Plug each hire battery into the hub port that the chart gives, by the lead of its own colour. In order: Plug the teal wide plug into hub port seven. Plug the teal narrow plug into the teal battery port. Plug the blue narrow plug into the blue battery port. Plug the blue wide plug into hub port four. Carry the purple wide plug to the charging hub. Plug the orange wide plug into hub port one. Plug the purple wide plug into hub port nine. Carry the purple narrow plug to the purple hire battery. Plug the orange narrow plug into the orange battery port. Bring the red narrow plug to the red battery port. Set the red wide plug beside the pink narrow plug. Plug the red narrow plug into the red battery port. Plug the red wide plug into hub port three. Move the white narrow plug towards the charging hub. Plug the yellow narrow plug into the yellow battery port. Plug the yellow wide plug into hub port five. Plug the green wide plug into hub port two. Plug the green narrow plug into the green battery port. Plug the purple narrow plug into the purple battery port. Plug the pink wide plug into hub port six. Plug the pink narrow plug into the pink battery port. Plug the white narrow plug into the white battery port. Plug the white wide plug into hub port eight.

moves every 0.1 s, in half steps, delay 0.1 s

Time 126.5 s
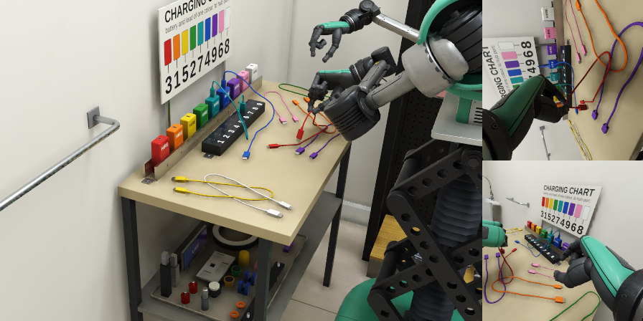C530 R567649666469579447410458491014t515527624i515567626m506544574r490540566l478539560e670637649 L556664601442564449566500425000t515461623i516445624m507455563r490458557l478459552e567633530

L464494468500478500500e522530477
L453496460500472500500e547550472
L452500452500470500500t500495499i501505499e549546473
L452502454498470501500t500493498i501506498e539532480
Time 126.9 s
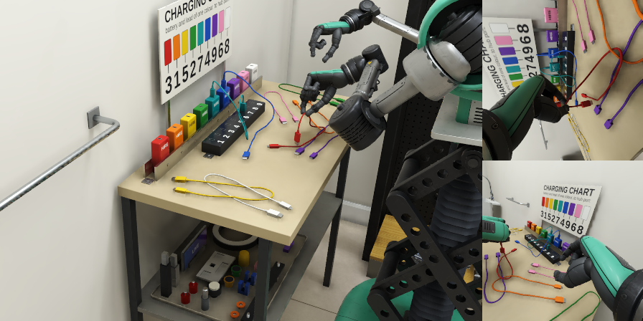C530 R567649666469579447409458491014t515527624i515567626m506544574r490540566l478539560e670637649 L549663595451565442576500435000t515461623i516445624m507455563r490458557l478459552e571639526

L454506457498472501500t501491497i502508497r500499499e530522489
L458510460498472501500t501489496i502511496e523516492
L461512463499474503500t501487495i502512495l500500499e517510494
L465514467501476502500t500489496i501511496e514506498
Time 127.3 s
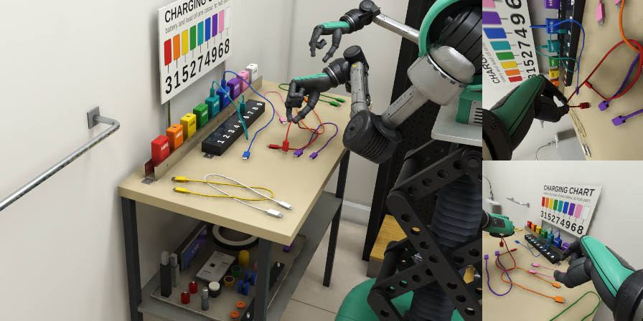C530 R567649666469579447410458491014t515527624i515567626m506544574r490540566l478539560e670637649 L540665585464564432588499453000t516460623i517445625m507455563r490457556l478459552e578644523

L477522478500482500500t500494498i500505498m500500499e512504501
L489528490500488500500t500495499
L498532501501492502500m499500500
L501534506l500500501
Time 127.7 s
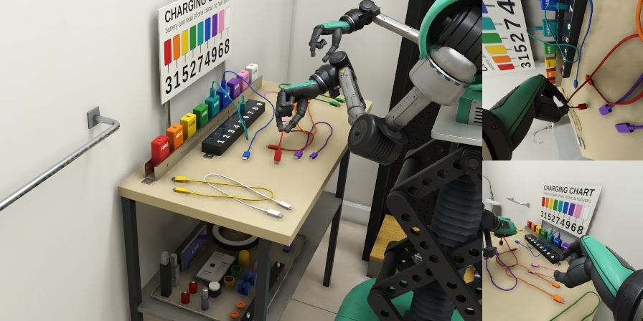C530 R567649666469579447410458491014t515527624i515567626m506544574r490540566l478539560e670637649 L535668580473564428594499465000t515460623i516445625m507455563r490457556l478459551e580645523

L504536509m500500501r500500501
L504536509500500500500e498498510
L504534509l501500500e488492508
L504532509t500495498i501507498e484490507
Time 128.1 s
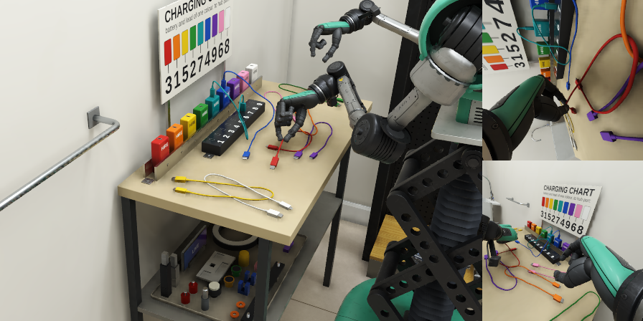C530 R567649666469579447410458491014t515527624i515567626m506544574r490540566l478539560e670637649 L536677582475564427595500467000t515460624i516444625m507455563r490457557l478459552e582645525

L504530509i501506498e486490508
L503528507e486490508
L502522505e490492507
L502514504e494494505
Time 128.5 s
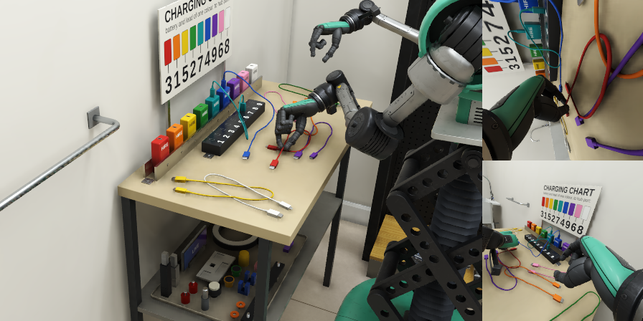C530 R567649666469579447410458491014t515527624i515567626m506544574r490540566l478539560e670637649 L536684584475564427595500468000t515460624i516445625m507455563r490457557l478459551e579643526

L501508502e497498503
Le498500501
hold
hold
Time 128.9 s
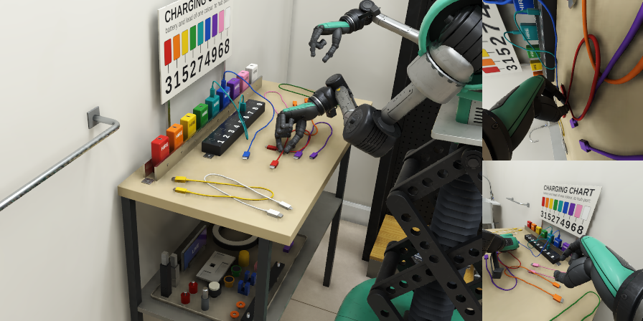C530 R567649666469579447410458491014t515527624i515567626m506544574r490540566l478539560e670637649 L537686584475564428595500467000t515460623i516445625m507455563r490457557l478459551e578642527

hold
Lt500499499i500502499m500500502r500501501l500500501
Lt500505500i500496500m500500504r500501504l500501503
Lt500510501i499492501m500501506r500502505l500501505
Lt500510501i499491501l500501504
Lr500500502
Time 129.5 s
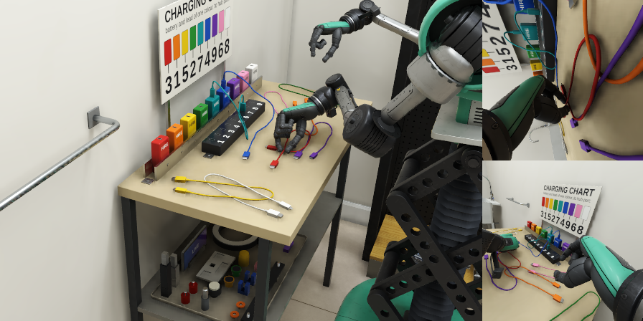C530 R567649666469579447410458491014t515527624i515567626m506544574r490540566l478539560e670637649 L537686584475564428595500467001t515465624i516441625m507456567r490458560l478460554e578642527

Lm499500502r500500502l500500502
Lm499500502r500500502
Lm500500502r500500502
Lm500500502r500500502l501500501
L502498499i500501500m500500502
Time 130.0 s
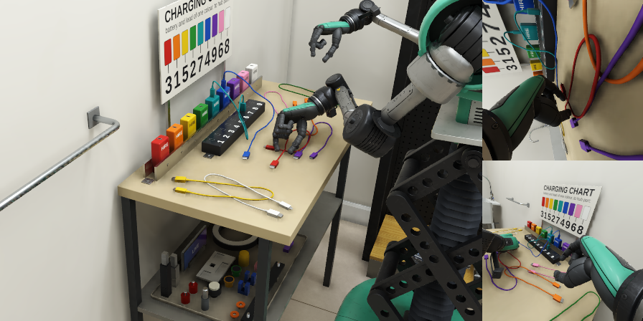C530 R567649666469579447410458491014t515527624i515567626m506544574r490540566l478539560e670637649 L537686584475564428595500467010t515471624i515435625m506456572r490459564l478460558e578642527

L502488499m500500502r500501501
L500474500r500501501l500501501
L498458501
L500448500
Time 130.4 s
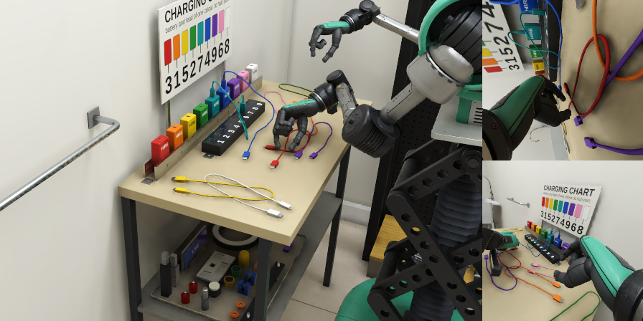C530 R567649666469579447410458491014t515527624i515567626m506544574r490540566l478539560e670637649 L537682584475564428595500467010t515471624i515436625m506456574r490460566l478460559e577642527

L500452500e507504501
L500466500e521510503
L502482499e517508503
Le507502501
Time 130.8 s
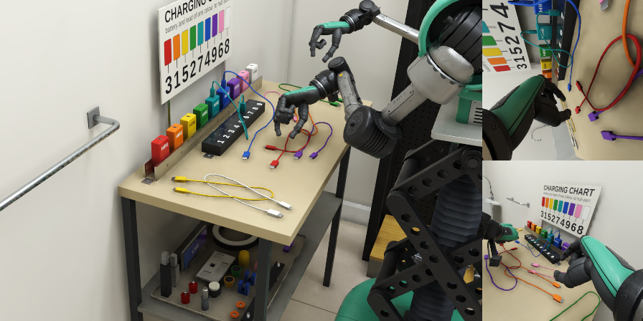C530 R567649666469579447410458491014t515527624i515567626m506544574r490540566l478539560e670637649 L537673584475565428595500468010t515471624i515436625m506456574r490460566l478461559e578643526

hold
hold
hold
hold
L497486499t500503500i500497500e505502502
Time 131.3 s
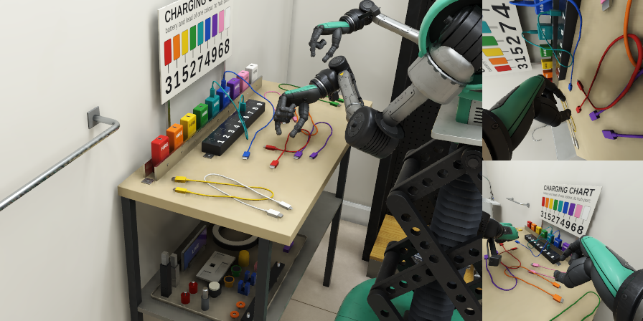C530 R567649666469579447410458491014t515527624i515567626m506544574r490540566l478539560e670637649 L537673584475564428595500467010t515471624i515436625m506456574r490460566l478461559e579643527

L490474498498498501500e509504505
L472466495498496501500t500502500e497496508
L449466490498494501500e477486506
L423476485496490502500e453472504
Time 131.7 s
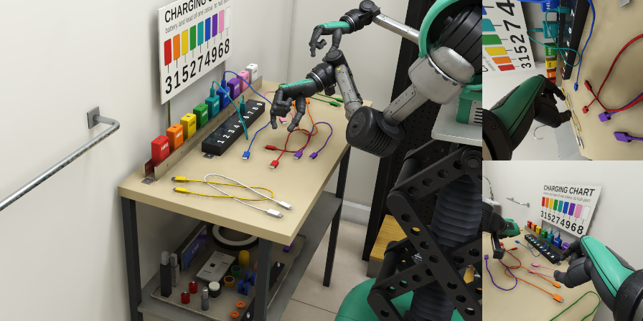C530 R567649666469579447410458491014t515527624i515567626m506544574r490540566l478539560e670637649 L533668583476564427595500469014t515474624i516433625m506456574r490460566l478461559e579643527

L406494481496490500500e452468505
L410508482497490499500e466472507
L432520487498492501500e479480507
L461532491e487488506
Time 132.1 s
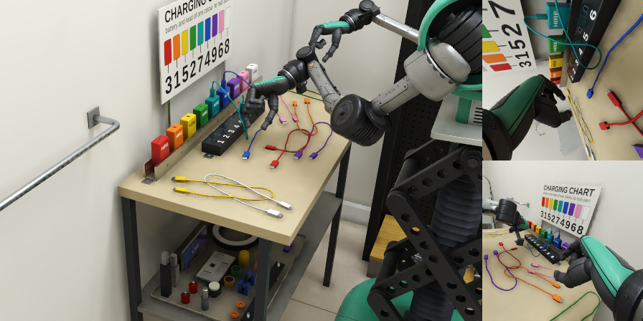C530 R567649666469579447410458491014t515527624i515567626m506544574r490540566l478539560e670637649 L515667580482562423597499477014t515474624i516433625m506456574r490460566l478461559e571637529

L483540497e490492502
L495534498500500500500e496496502
L499526498e502500504
L503514501e503502503
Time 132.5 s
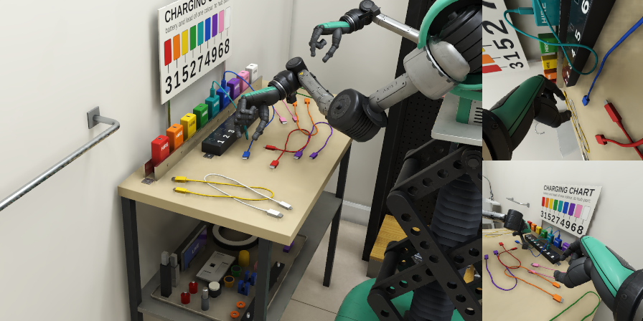C530 R567649666469579447410458491014t515527624i515567626m506544574r490540566l478539560e670637649 L511674579483561423598499478014t515474624i516433625m506456574r490460566l478461559e569635530

hold
hold
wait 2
L499508498
L500518500501498502500e497496503
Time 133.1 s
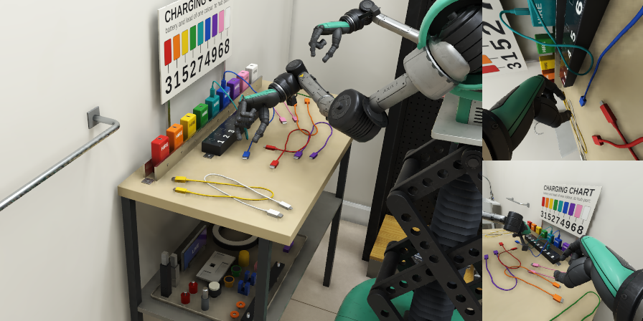C530 R567649666469579447410458491014t515527624i515567626m506544574r490540566l478539560e670637649 L511675579483561423598499478014t515474624i516433625m506456574r490460566l478461559e569635530

L500532500499498503500e494492507
L500538500e494492511
L500536500e498494510
L500526500500498500500e500494509
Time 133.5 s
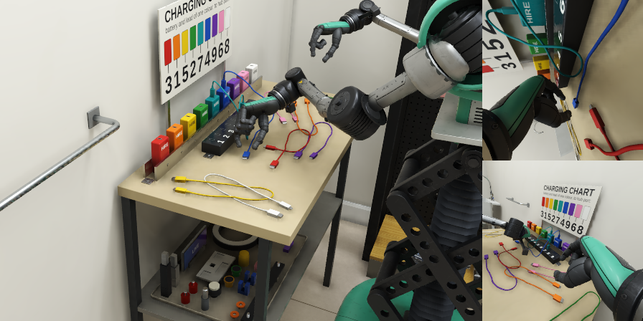C530 R567649666469579447410458491014t515527624i515567626m506544574r490540566l478539560e670637649 L511682579483560422598500479014t515474624i516433625m506456574r490460566l478461559e569634532

L502520499e499494507
L502516499e497496503
L500510500e496496502
L500508500e496496502
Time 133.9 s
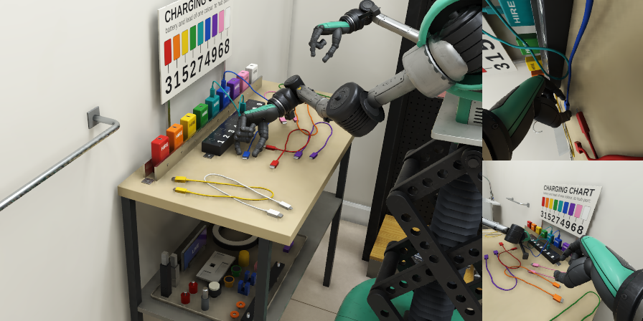C530 R567649666469579447410458491014t515527624i515567626m506544574r490540566l478539560e670637649 L512686579484560422598501480014t515474624i515433625m506456574r490460566l478461559e568633533

Li500499500
hold
hold
L499506498
Lt502498500i500501500
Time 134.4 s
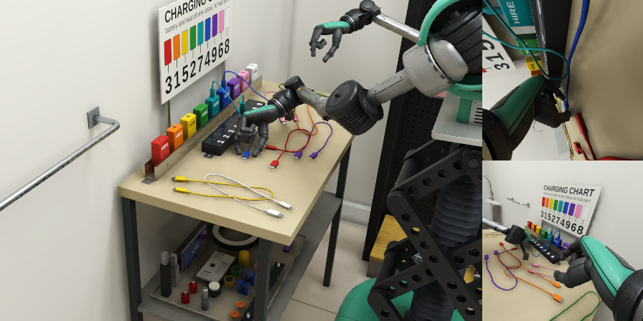C530 R567649666469579447410458491014t515527624i515567626m506544574r490540566l478539560e670637649 L512686579484560422598501480014t513474624i515433625m506456574r490460566l478461559e568632534

Lt502495500i501504500
hold
Li501504500
Lt502496500i501505500
Li501505500
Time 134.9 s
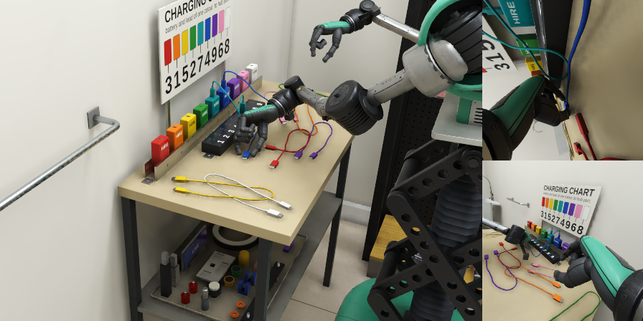C530 R567649666469579447410458491014t515527624i515567626m506544574r490540566l478539560e670637649 L511686579483560422598501480010t514470624i515435626m506456574r490460566l478461559e568632534

Lt501496500i501506500
L501508497t501496500i501508499
Lt501496500i501509499
Lt501496500i501509499
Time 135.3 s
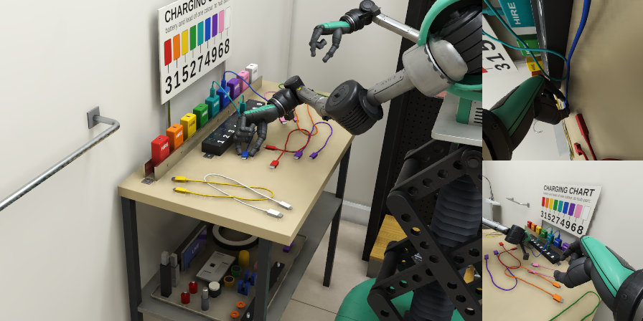C530 R567649666469579447410458491014t515527624i515567626m506544574r490540566l478539560e670637649 L511686579483560422598501480005t514467624i515436627m506456574r490460566l478461559e568632534

Lt501495500i501510499
Lt502491497i503514495m500500499r500500499l501500499
Lt503481493i505524491m500500497r500500497l501500497
Lt504474488i506531485
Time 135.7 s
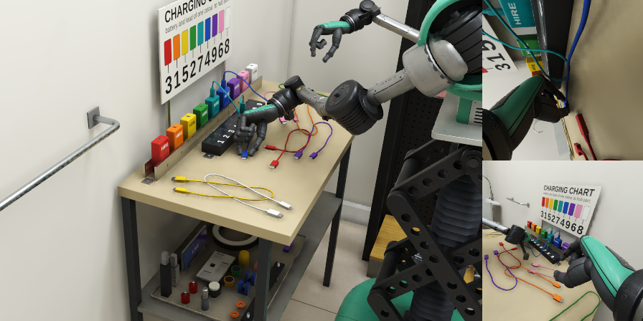C530 R567649666469579447410458491014t515527624i515567626m506544574r490540566l478539560e670637649 L511686579483560422598502480003t514465625i515438627m506456574r490460566l478461559e568632534

L504508498m500500497r500500497l501500497
L504504498i504532485m500500497r500500497l501499498
L501490497t504475489m500500497l501499498e489496490
L501482497i506530486m500500497r500500497l500500498e487494491
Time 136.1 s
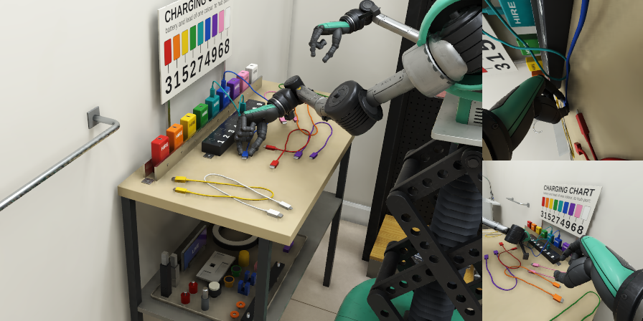C530 R567649666469579447410458491014t515527624i515567626m506544574r490540566l478539560e670637649 L511686579483560422598501480001t514464624i515439626m506456569r490460561l479460555e568632534

L501478497t503481493i504523491m500500497l500500498
L502474499t502488496i503516495m500500497r500499497l500500498
L500470500t502487496m500500497l500499498
L500480500m500500497r500499498
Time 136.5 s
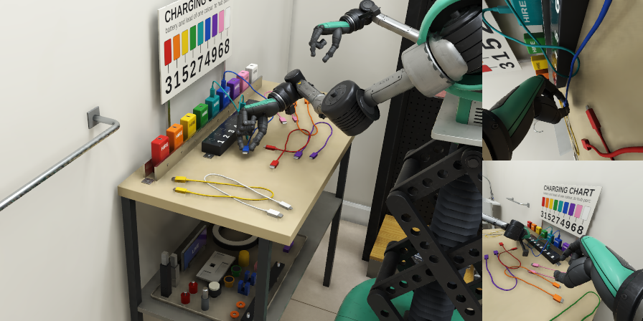C530 R567649666469579447410458491014t515527624i515567626m506544574r490540566l478539560e670637649 L512682579484561422598501480002t514465624i515439626m507456566r490460559l479460553e565631532

L500494500r499499498l500499499
hold
hold
Li502515495m500499499r500498499l500499499
hold
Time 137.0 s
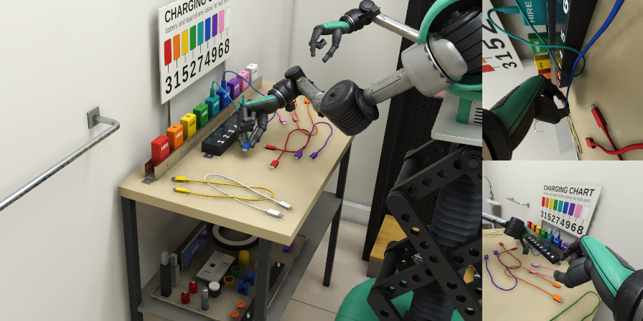C530 R567649666469579447410458491014t515527624i515567626m506544574r490540566l478539560e670637649 L512679579484560422598500480002t514466624i516440626m507456563r490459556l478459551e564631531

hold
L500484500504500498500
L500466500508502499500
L496452502519502498500
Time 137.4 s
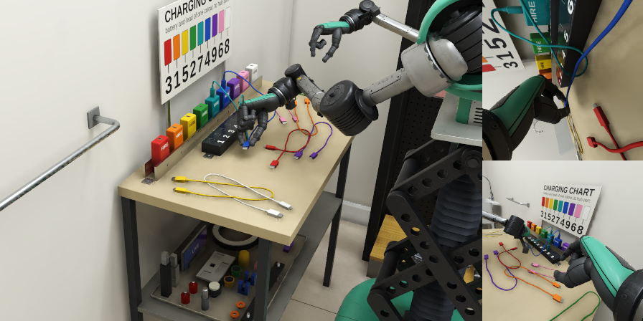C530 R567649666469579447410458491014t515527624i515567626m506544574r490540566l478539560e670637649 L512677579484562423598500480003t514466624i517440626m507455562r490457556l478458550e564631530

L494448505526502495500
L490456511532502492500
L489470518534504493500t501484495i501516495
L488480521536504492500t501485495i501514495
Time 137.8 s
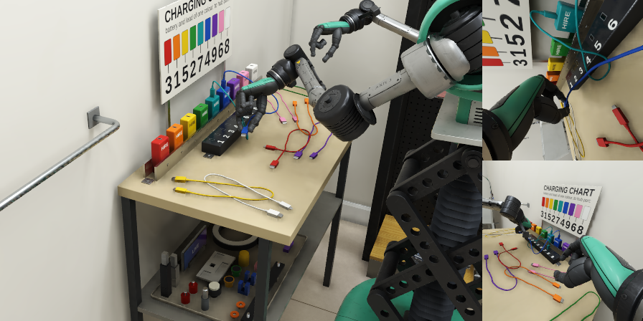C530 R567649666469579447410458491014t515527624i515567626m506544574r490540566l478539560e670637649 L510668581485577437597501478003t514465624i517440626m507455562r490457556l478458550e560631524

L486484522538504492500i502515495e494502472
L486484522538504492500
L486484522538504492500
L488488521540504491500
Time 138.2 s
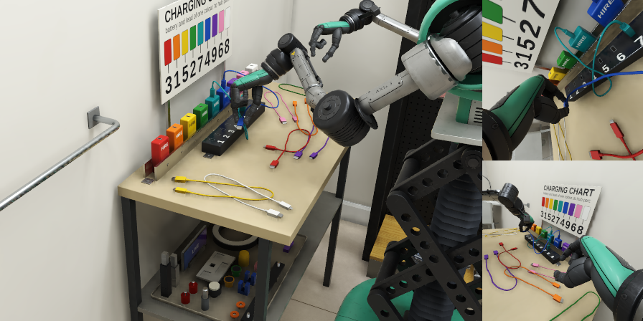C530 R567649666469579447410458491014t515527624i515567626m506544574r490540566l478539560e670637649 L507665587488591461597502475003t513465624i516440627m507455562r490457556l478458550e559631518

L485488520540504491500
L485486520538504492500
L485486520538504492500
L488488521537506490500
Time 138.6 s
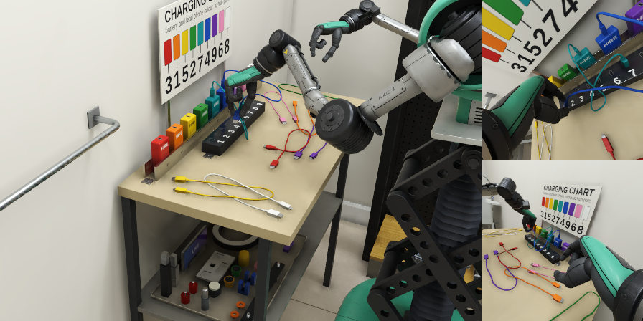C530 R567649666469579447410458491014t515527624i515567626m506544574r490540566l478539560e670637649 L504663593494599488596503473002t513465624i516440627m507455562r490457556l478458550e560634513

L488488521539506489500
L485488520539504489500
L485490520537504490500
L484490523537504490500e504506485
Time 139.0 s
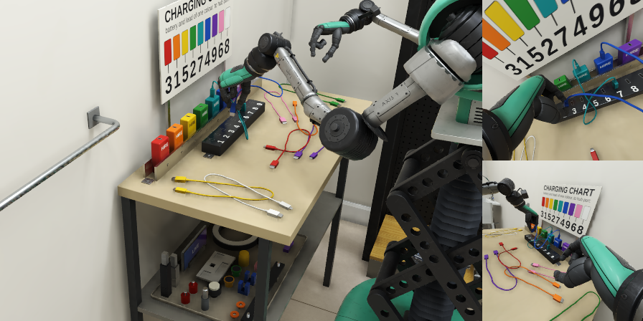C530 R567649666469579447410458491014t515527624i515567626m506544574r490540566l478539560e670637649 L502660598502599516595503470002t513465624i516440627m507455562r490457556l478458550e562636509

L486490522539506489500
L485492520537506490500t504484495i502516494
L486498517534504489500t504482494i502519493
L489512514529504491500t504486495i502515495
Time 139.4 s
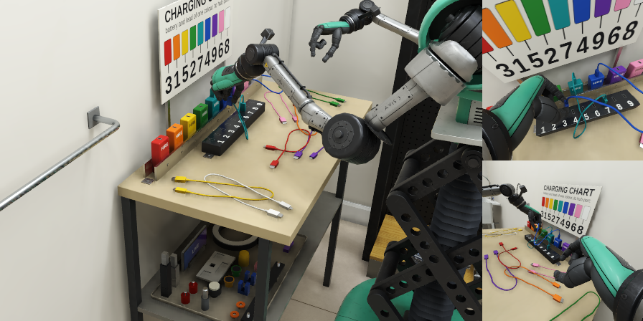C530 R567649666469579447410458491014t515527624i515567626m506544574r490540566l478539560e670637649 L499659604511590542594504467002t513465624i516440626m507455562r490457556l478458550e563637507

L493528510523502494500t503485495
L497542503515502495500
L500548500509502496500
L500540500505500498500
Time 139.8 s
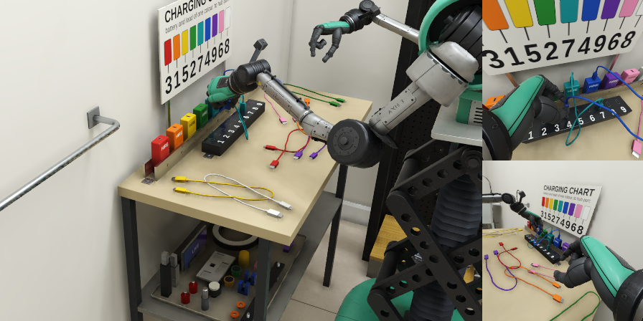C530 R567649666469579447410458491014t515527624i515567626m506544574r490540566l478539560e670637649 L497665606516583554594504466003t513465624i516440626m507455562r490457556l478458550e566640506

L500528500504500500500
L500512500503500501500
hold
hold
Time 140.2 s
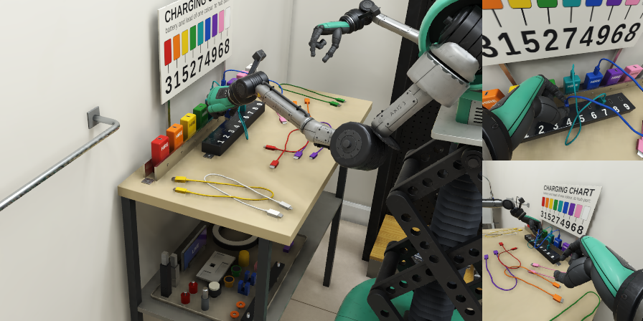C530 R567649666469579447410458491014t515527624i515567626m506544574r490540566l478539560e670637649 L497670606516581556594505466003t513465624i517440626m507455562r490457556l478458550e567641506

hold
hold
hold
hold
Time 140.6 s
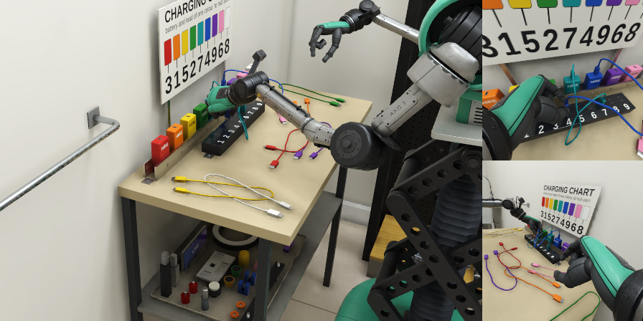C530 R567649666469579447410458491014t515527624i515567626m506544574r490540566l478539560e670637649 L497670606516581556594505466003t513465624i517440626m507455562r490457556l478458550e568641506

hold
hold
L502510499503492492500
L501520497505486487500
L501520497505490491500
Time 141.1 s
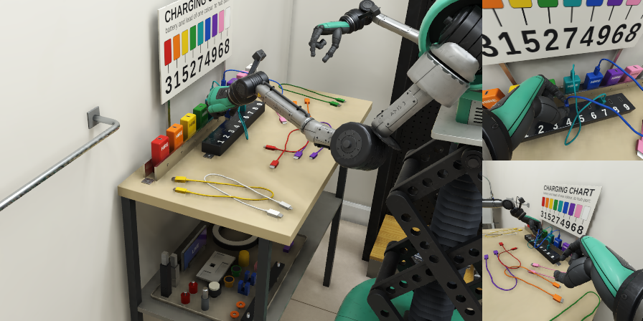C530 R567649666469579447410458491014t515527624i515567626m506544574r490540566l478539560e670637649 L498670606517580557595503468003t513465624i517440626m507455562r490457556l478458550e568641506

L499510498
L500510500500504500500
L499510498500506500500
L500510500500506500500
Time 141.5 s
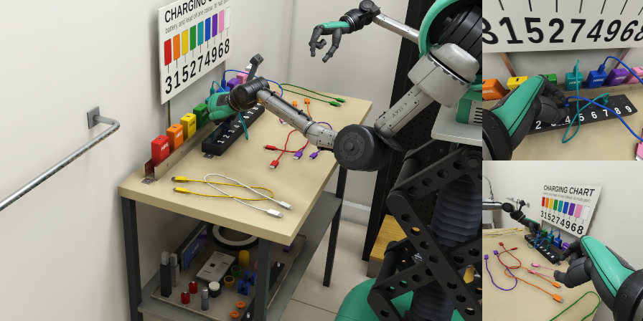C530 R567649666469579447410458491014t515527624i515567626m506544574r490540566l478539560e670637649 L498673606518578560596500471003t513465624i517440626m507455562r490457556l478458550e569642506

L502512504499506498500t502482494i502517494
L502512504t502480493i502519493
L502512499498504501500t503477491i503522491
L501512497498502501500t503475490i504524490
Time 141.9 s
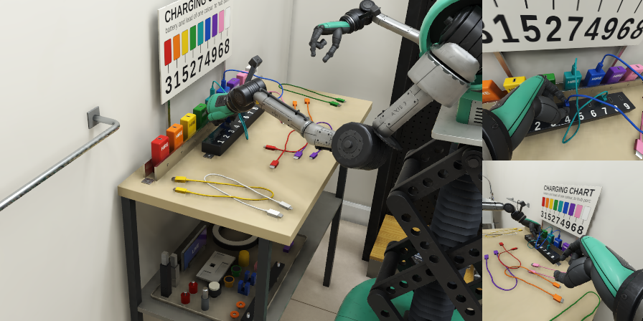C530 R567649666469579447410458491014t515527624i515567626m506544574r490540566l478539560e670637649 L498674606521578559594500467002t514465624i516440626m507455562r490457556l478458550e568641507

Lt503472488i504527488
Lt503471487i505528487
Lt502472488i505528488
hold
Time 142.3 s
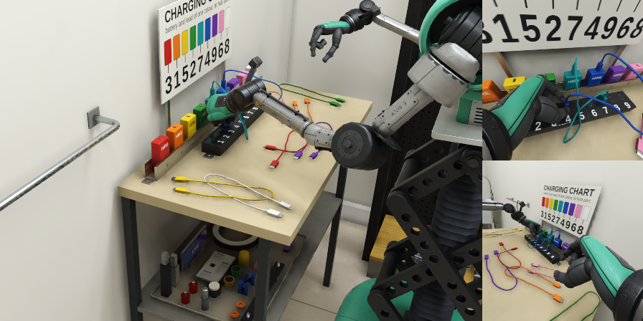C530 R567649666469579447410458491014t515527624i515567626m506544574r490540566l478539560e670637649 L498674606520578559594501467002t515465624i516440626m507455562r490457556l478458550e568641506

hold
hold
hold
hold
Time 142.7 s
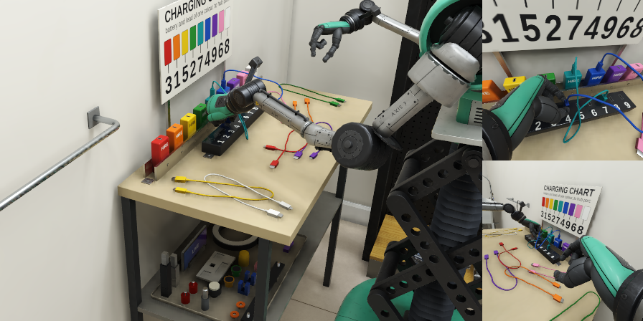C530 R567649666469579447410458491014t515527624i515567626m506544574r490540566l478539560e670637649 L498675606520578559594501467002t514464624i517440626m507455562r490457556l478458550e568641506

L503504497499498498500
L503502497499496498500
L502504495
L501508497498502501500
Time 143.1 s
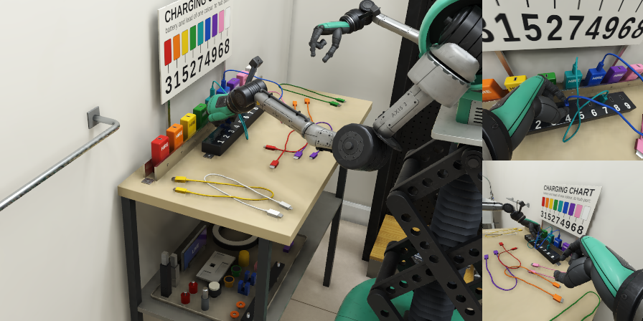C530 R567649666469579447410458491014t515527624i515567626m506544574r490540566l478539560e670637649 L498674606520578559595500468002t513464624i517440627m507455562r490457556l478458550e569642506

L502510499498506501500
L503512501
L502514499
L503514497499502498500
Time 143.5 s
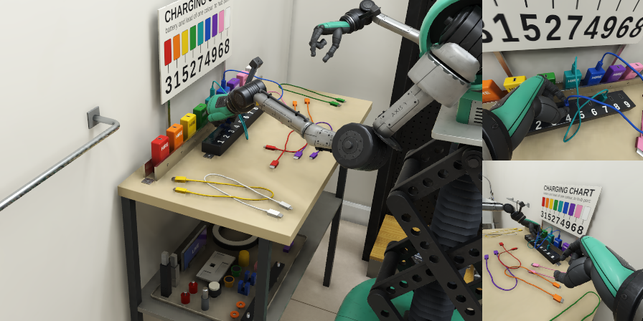C530 R567649666469579447410458491014t515527624i515567626m506544574r490540566l478539560e670637649 L498675606521578559594501466002t514464624i517440627m507455562r490457556l478458550e568641506

L504514498
L503516501497502499500
hold
hold
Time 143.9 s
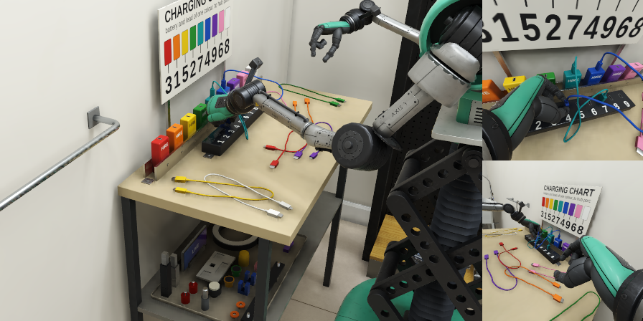C530 R567649666469579447410458491014t515527624i515567626m506544574r490540566l478539560e670637649 L498675606521578559594501465002t514464624i517440627m507455562r490457556l478458550e568641506

hold
hold
hold
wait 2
L503518497t505463480i506537480
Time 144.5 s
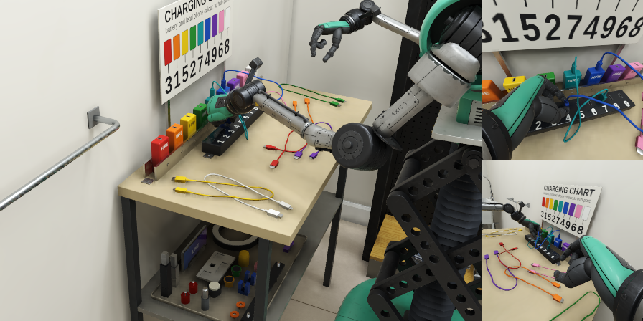C530 R567649666469579447410458491014t515527624i515567626m506544574r490540566l478539560e670637649 L498675606521578559594501465002t514464624i517440627m507455562r490457556l478458550e568641506

L503520497t505461478i506539478
L503522501t506461478i507540477
L504524505t505462479
L504520500
